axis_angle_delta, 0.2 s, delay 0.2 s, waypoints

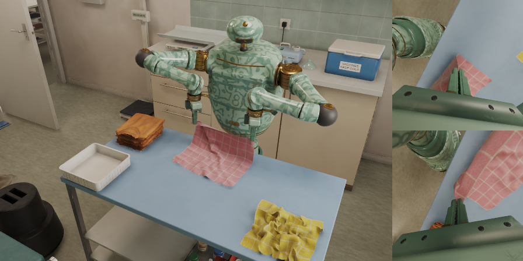R 321 -145 138, 1 0 -100, 74 68 1, 2. L 342 173 143, 4 0 -100, 94 35 3, 2. Base. Camera 1613 611 1001, -74 -43 -52, -49 87 -2

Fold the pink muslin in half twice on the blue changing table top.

right position: -1.3 0.2 -0.6; rotation: 0.30 0.95 -0.04 0.6; gripper: 0.1
left position: -0.7 0.1 -0.6; rotation: -0.62 0.77 0.10 0.4; gripper: 0.2
base: 0.0 0.0 0.0
